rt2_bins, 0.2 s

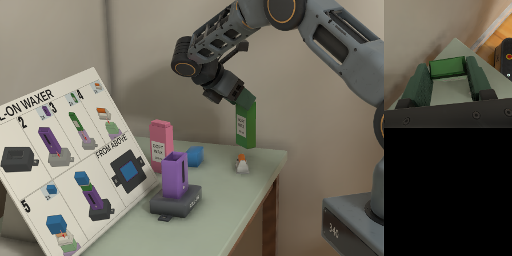R 188 -539 156, -74 -20 -65, -26 97 0, 49. Base. Camera 667 886 569, -23 -92 -31, -97 25 -3

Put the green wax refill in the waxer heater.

0 136 134 147 128 127 156 148 128 128 128
